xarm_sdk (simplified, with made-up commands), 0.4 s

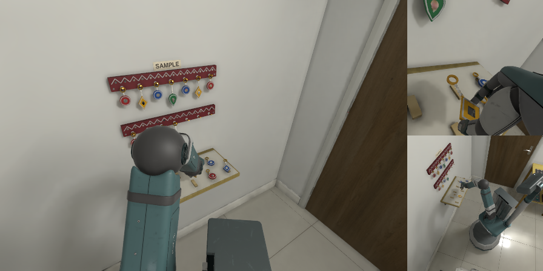R 43 -589 875, 25 -23 -94, -42 -90 11, 18, tips 15 23 124, 15 68 125, 7 44 67. Base. Head -86 32. Camera -54 84 1511, 6 -85 -53, -100 -7 0
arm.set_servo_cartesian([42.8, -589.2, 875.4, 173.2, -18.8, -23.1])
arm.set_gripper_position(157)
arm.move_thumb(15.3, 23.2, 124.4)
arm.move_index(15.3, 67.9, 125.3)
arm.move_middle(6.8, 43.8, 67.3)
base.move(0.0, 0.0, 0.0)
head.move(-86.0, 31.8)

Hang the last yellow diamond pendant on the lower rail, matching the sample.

arm.set_servo_cartesian([70.4, -647.1, 940.0, 156.0, -35.0, -19.6])
arm.set_gripper_position(28)
arm.move_thumb(16.3, 36.9, 121.4)
arm.move_index(17.4, 55.3, 121.7)
arm.move_middle(6.8, 43.8, 63.8)
head.move(-85.9, 31.8)
